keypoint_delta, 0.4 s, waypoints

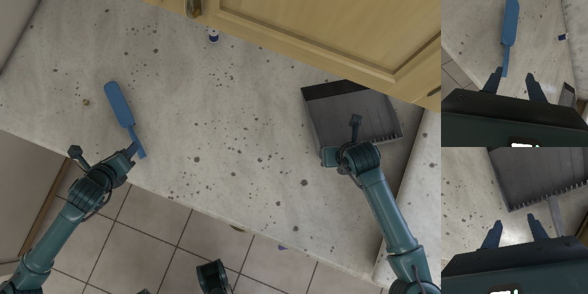R 310 1036 182, 1 98 22, 100 -3 8, 54. L -237 1018 184, 20 78 59, 83 -46 33, 50. Camera 1149, 1 98 19, 100 -1 0

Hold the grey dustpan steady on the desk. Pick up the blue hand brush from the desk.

R597522488511499516507487534 L530533524445510515441488501
